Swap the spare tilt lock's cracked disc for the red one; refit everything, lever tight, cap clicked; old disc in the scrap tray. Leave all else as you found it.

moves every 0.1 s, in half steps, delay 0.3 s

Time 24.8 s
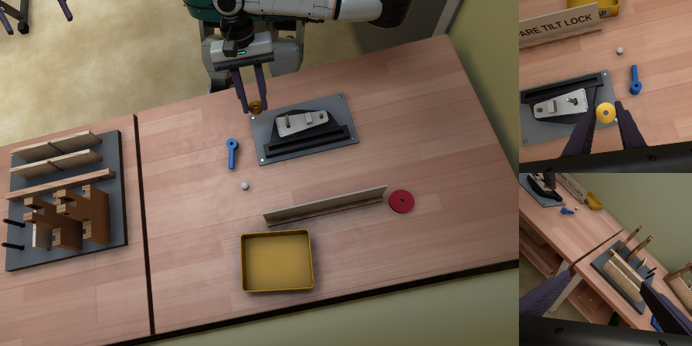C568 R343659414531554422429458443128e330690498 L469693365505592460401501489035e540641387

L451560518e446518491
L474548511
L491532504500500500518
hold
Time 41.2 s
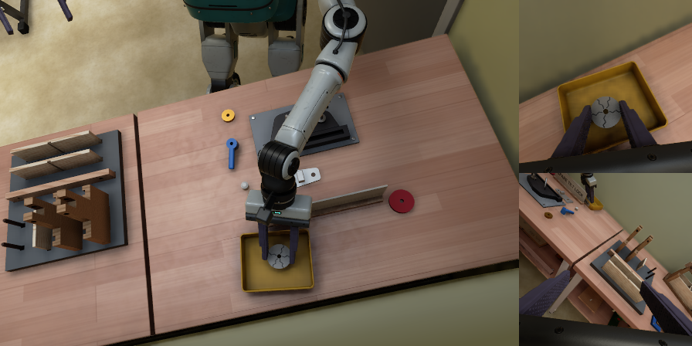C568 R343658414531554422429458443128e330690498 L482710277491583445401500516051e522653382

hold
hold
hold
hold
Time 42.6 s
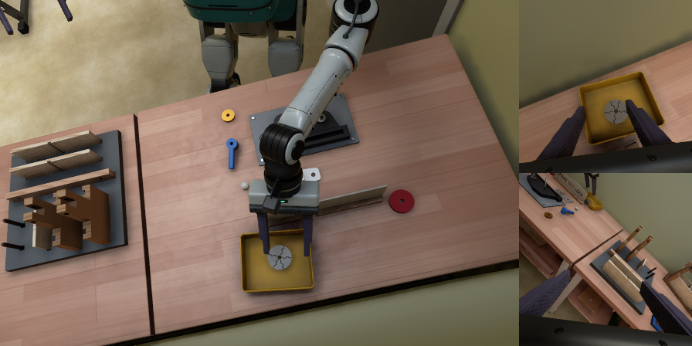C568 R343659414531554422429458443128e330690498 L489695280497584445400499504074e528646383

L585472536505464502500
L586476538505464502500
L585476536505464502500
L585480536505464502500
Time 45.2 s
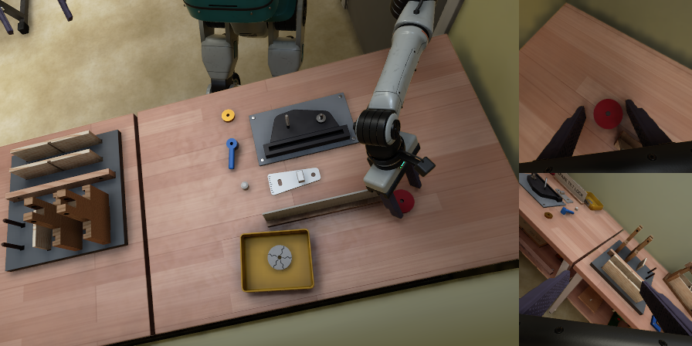C568 R343658414531554422429458443128e330690498 L556711309535590474441500419074e557649396

hold
L500500500500500500460
L500500500500500500460
L500500500500500500460
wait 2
L500500500500500500460
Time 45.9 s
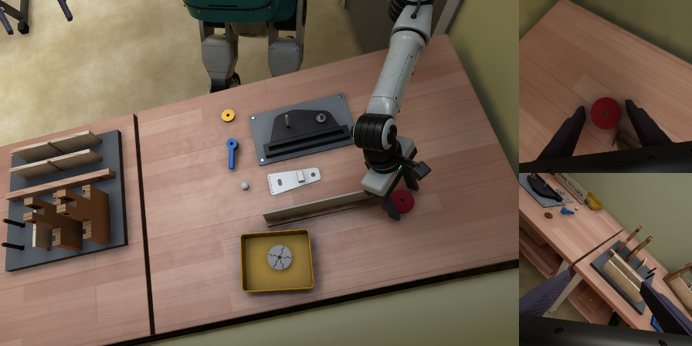C568 R343658414531554422429458443128e330690498 L555714308535590474441500419074e557650396

L500500500500500500490
L500500500500500500490
L500500500500500500490
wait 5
L500500500500500500510
hold
hold
hold
hold
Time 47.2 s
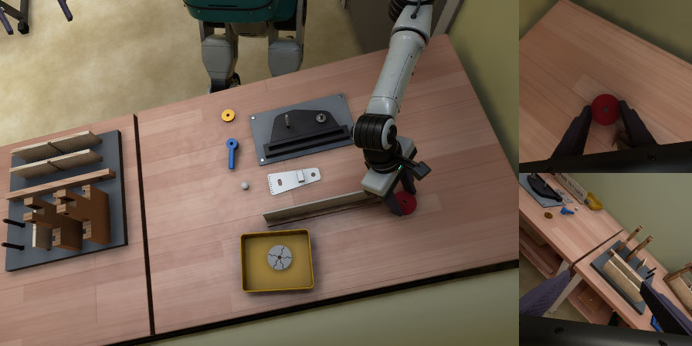C568 R343658414531554422429458443128e330690498 L555714308535590474441500419051e557650396

hold
L504500498
L506500495
L506500495500500500460
L504500496500500500460
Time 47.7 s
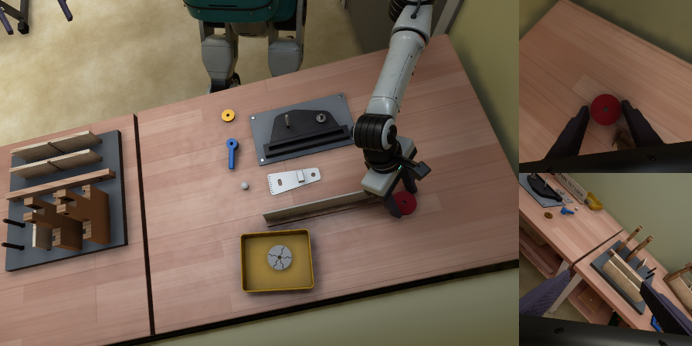C568 R343658414531554422429458443128e330690498 L555714308535590474441500419061e557650396

L502500499500500500460
L500500500500500500460
L500500500500500500490
L500500500500500500490
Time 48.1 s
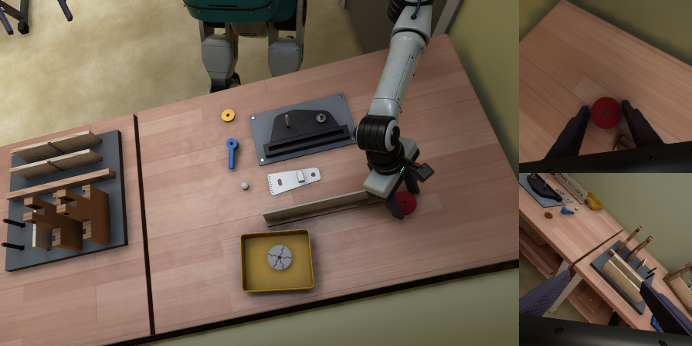C568 R343658414531554422429458443128e330690498 L556714307535590475441500419055e556650396

L500500500500500500490
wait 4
L500482500
L500460500
L500432500
L496414502500502500500
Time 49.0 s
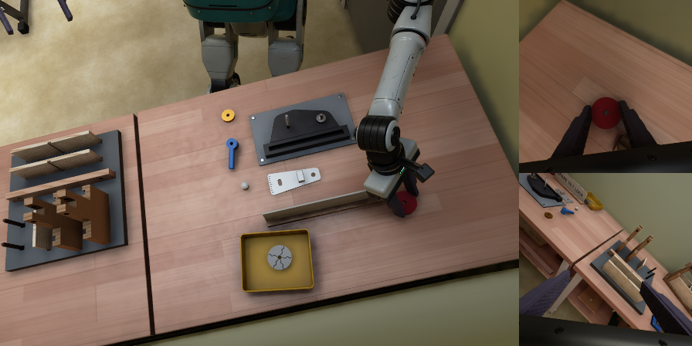C568 R343658414531554422429458443128e330690498 L556714307535590475441500419050e556650396

L483408511500506500500
L468416525500514500500
L448436539500522500500
L432456552500528500500e528478524
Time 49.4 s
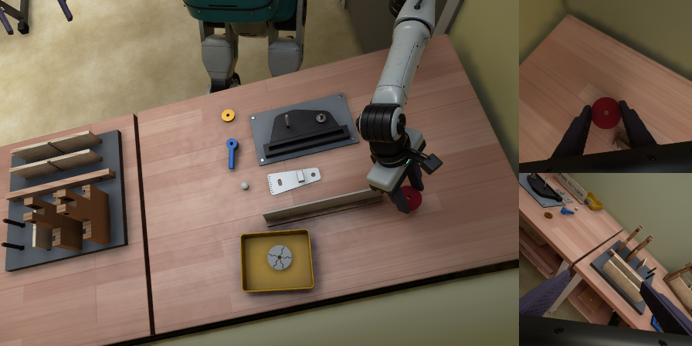C568 R343658414531554422429458443128e330690498 L556701307535590474441500419050e557645396

L424474558502532499500
L418486560503532501500
L418494560503532501500
L416498561503534501500
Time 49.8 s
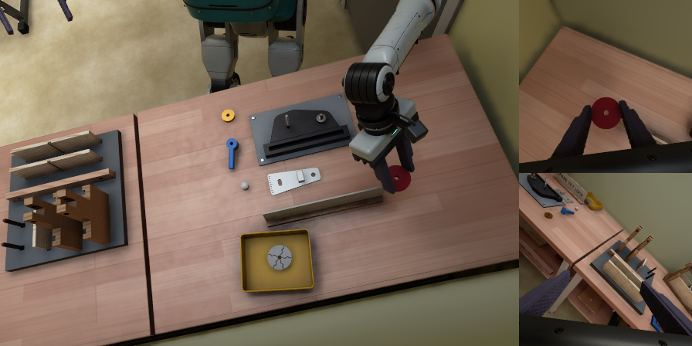C568 R343659414531554422429458443128e330690498 L546686315531590468429500429050e562640400

L415502562503534501500
L416506561503534501500
L416506561501534502500
L415506562501534502500
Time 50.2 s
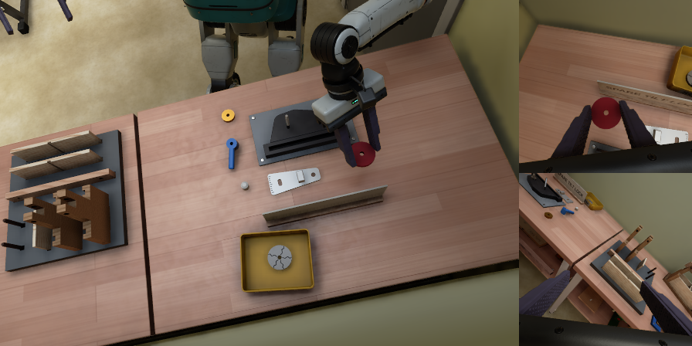C568 R343658414531554422429458443128e330690498 L528684328523590462414500449050e566639404

L415506562503534501500
L416506561503534501500e488494488
L420510560503534501500e488490488
L429514555500530500500
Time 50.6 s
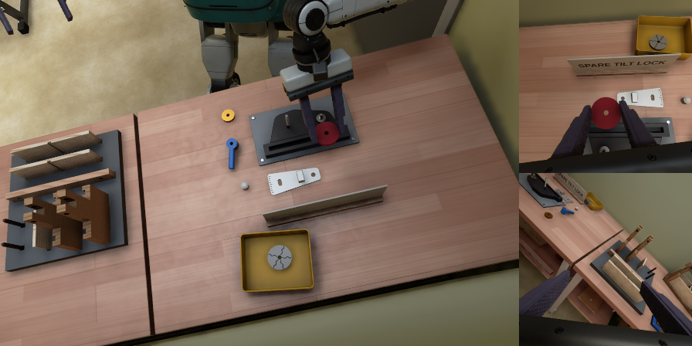C568 R343658414531554422429458443128e330690498 L510684342512590457404500473050e567640405

L452520537500520500500
L474524520501510502500
L490518507
hold
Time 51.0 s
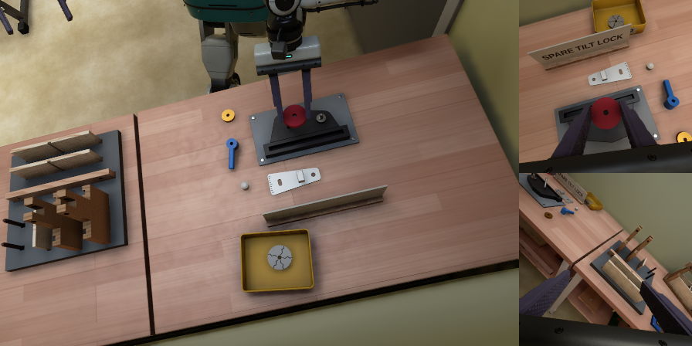C568 R343658414531554422429458443128e330690498 L493686355502590456400501497050e564638402

hold
hold
L500502500
L500508500500502500500
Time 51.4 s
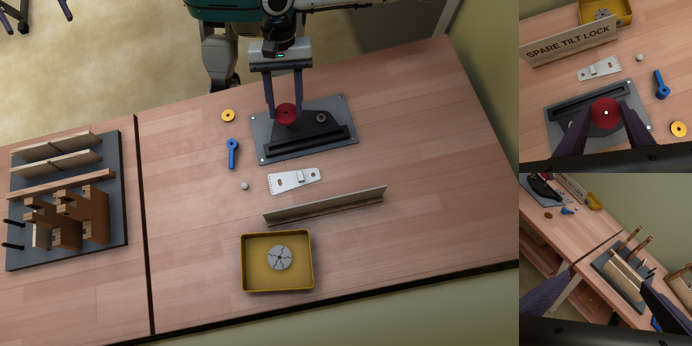C568 R343658414531554422429458443128e330690498 L490690357500590456400500501050e563640401

L500514500
L500516500
L500510500
L500504500
hold
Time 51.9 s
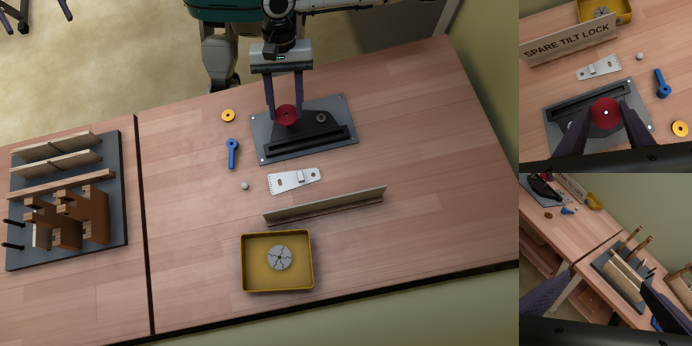C568 R343658414531554422429458443128e330690498 L490692357499590456400500502050e563641402

hold
L500516500
L500534500
L500548500
L500554500
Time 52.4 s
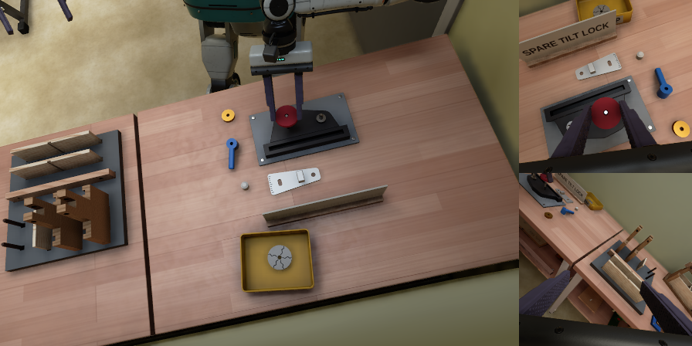C568 R343658414531554422429458443128e330690498 L490693357499590456400500502050e563641402

L500546500
L500530500500500500519
L500514500
hold
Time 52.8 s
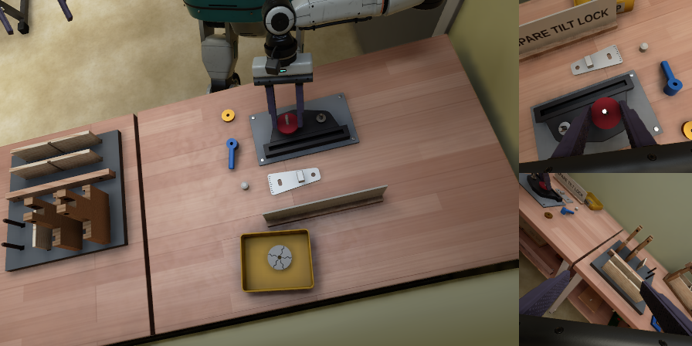C568 R343658414531554422429458443128e330690498 L490704357499590456400500502050e564645402

hold
hold
hold
L500486500
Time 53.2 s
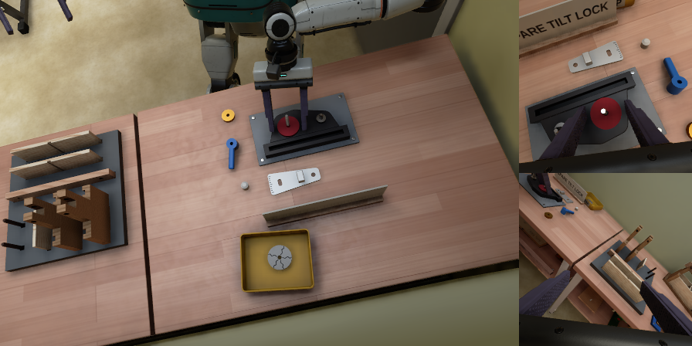C568 R343658414531554422429458443128e330690498 L490707357499590456400500502069e564647402

L501470497500498500460
L504464489500498500460
L505468475500496500460
L510482448502490499467e491486491
L514496424502484499500
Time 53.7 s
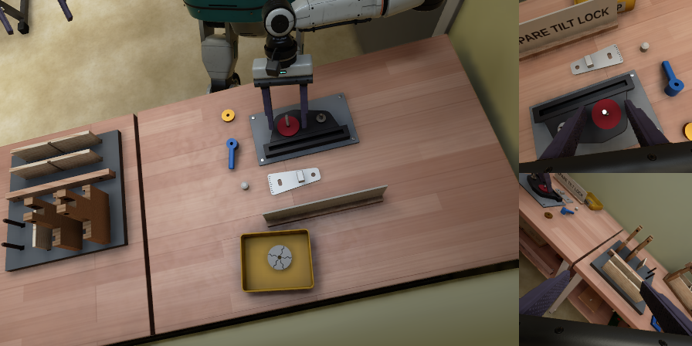C568 R343658414531554422429458443128e330690498 L490702357500590456400500501069e564646401

L517506413500482500500
L519514412500484500500
L517520418500484500500
L516526428500486500500
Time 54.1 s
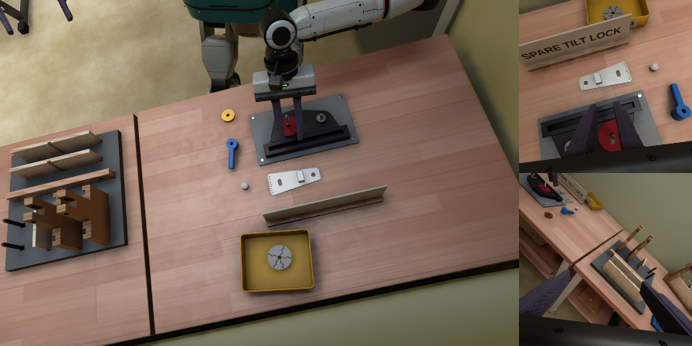C568 R343659414531554422429458443128e330690498 L492699344504590458400501493026e561644399

L510530453498492501500
L505528479498496501500
L502518495
hold
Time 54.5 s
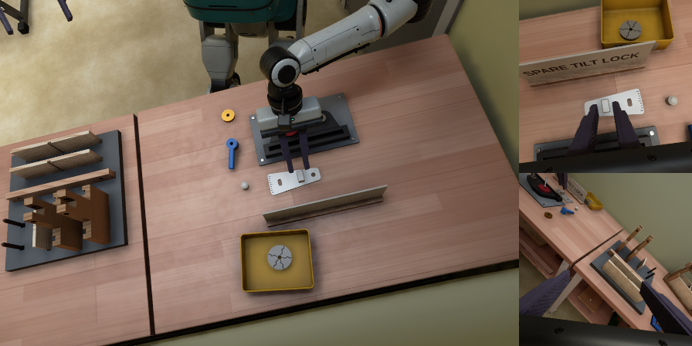C568 R343658414531554422429458443128e330690498 L496704328508591459402501482026e555646395

hold
hold
L498512501
L498526501
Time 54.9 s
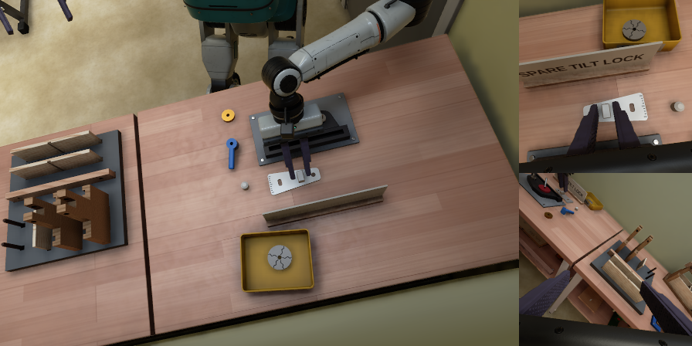C568 R343658414531554422429458443128e330690498 L496707326508591459402500481026e554647394

L500528500
L500520500
L500512500
L500504500
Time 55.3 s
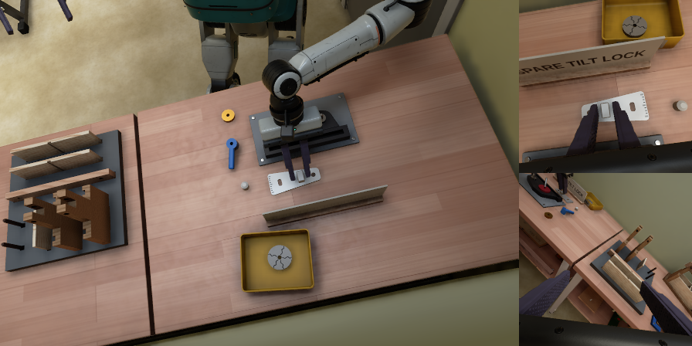C568 R343658414531554422429458443128e330690498 L496711326508591459402500481026e554649394

hold
L500500500500500500474
L500500500
hold
hold
